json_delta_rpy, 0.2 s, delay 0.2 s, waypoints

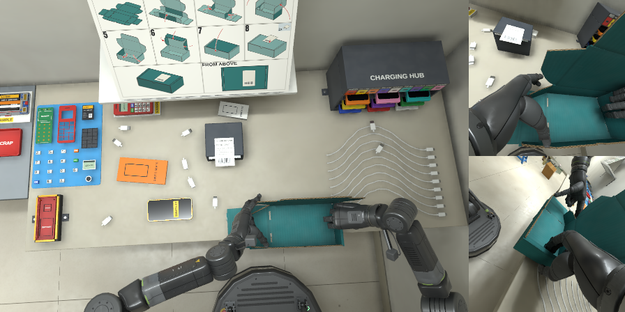R 445 -200 858, 6 0 -100, 2 100 0, 22, tips 15 28 125, 24 65 125, 6 65 125, -9 40 65, -21 39 59. L 457 26 883, -1 -76 -65, -94 -20 26, 96, tips -9 17 114, 25 -128 113, 4 -120 123, -9 -33 67, -20 -34 63. Base. Camera 421 125 1984, 22 -1 -98, -6 -100 0

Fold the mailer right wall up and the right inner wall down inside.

{"right": {"position": {"x": -2.1, "y": -1.0, "z": -12.3}, "rotation": {"roll": -1.0, "pitch": 2.9, "yaw": 0.3}, "thumb": {"thumb_x": -0.1, "thumb_y": 0.1, "thumb_z": 0.0}, "middle": {"middle_x": 0.0, "middle_y": -0.4, "middle_z": -0.6}, "ring": {"ring_x": -1.3, "ring_y": 5.3, "ring_z": 13.6}, "little": {"little_x": 0.1, "little_y": 0.0, "little_z": -0.2}}, "left": {"position": {"x": 1.3, "y": 1.0, "z": -1.9}, "rotation": {"roll": 0.1, "pitch": -0.3, "yaw": 0.0}, "thumb": {"thumb_x": -3.1, "thumb_y": -8.2, "thumb_z": 2.0}, "index": {"index_x": -0.6, "index_y": 0.9, "index_z": 1.1}, "middle": {"middle_x": 0.1, "middle_y": -0.1, "middle_z": -0.1}, "ring": {"ring_x": -0.3, "ring_y": 0.2, "ring_z": 0.3}, "little": {"little_x": 1.4, "little_y": -0.2, "little_z": 0.4}}, "base": {"forward": 0.0, "left": 0.2, "turn_left": 0.0}}
